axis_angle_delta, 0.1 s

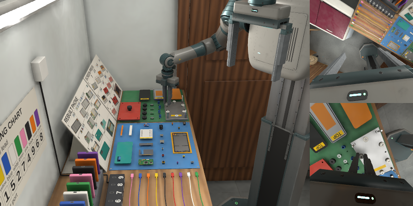R 146 -612 43, 0 1 -100, -28 96 1, 19. L 499 152 562, 0 0 -100, 0 -100 0, 128. Base. Camera 1152 577 843, -54 -70 -46, -79 62 -2

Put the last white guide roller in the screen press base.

right position: 0.1 -0.1 -0.3; rotation: -0.98 0.21 0.02 0.6; gripper: 0.0
left position: 0.0 0.0 0.0; rotation: -0.61 -0.69 0.39 0.1
base: 0.0 0.0 0.0
